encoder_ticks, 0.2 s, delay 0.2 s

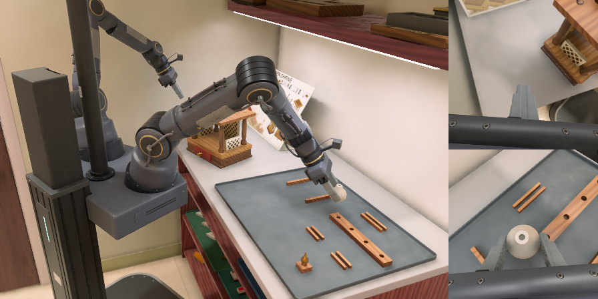R joints 64 37 37 103 74 -47 106, 436 -575 76, 24 -56 -79, -92 -40 0, 49. L joints 13 23 2 100 9 38 109, 528 245 187, 36 -36 -86, -76 -65 -4, 0. Torso joints 541. Base. Camera -566 -1025 707, 67 61 -42, 68 -73 1
2776,2467,2468,3219,2885,1515,3258,49,2198,2308,2074,3180,2146,2478,3290,0,541,0,0,2048

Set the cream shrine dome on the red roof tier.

2736,2390,2513,3365,2853,1552,3243,40,2199,2309,2074,3181,2147,2477,3289,0,542,0,0,2048
